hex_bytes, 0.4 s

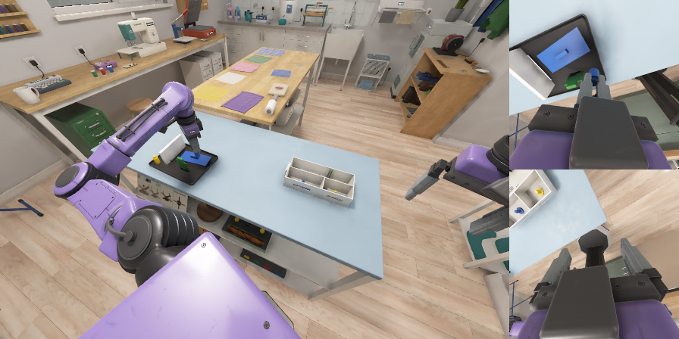R 367 297 164, 0 100 0, 71 0 -70, 94. L -238 452 521, -1 100 -1, 54 0 -84, 12. Base. Head 45 48. Camera 596, 0 75 67, 100 0 0

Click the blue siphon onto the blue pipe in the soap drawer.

800800800800800800000C35A267FB80481A915FFB800800800800800
